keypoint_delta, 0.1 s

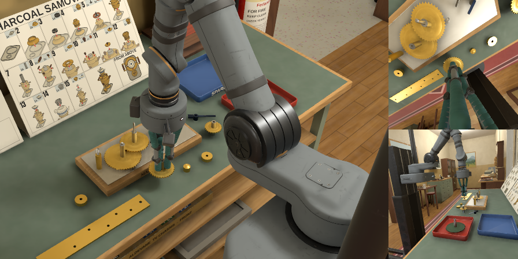R -25 948 914, 0 100 0, 61 0 79, 11. Base. Camera 1017, 4 67 74, 100 -5 0

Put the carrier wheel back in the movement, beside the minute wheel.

R491469533502499503496500496 B500500500
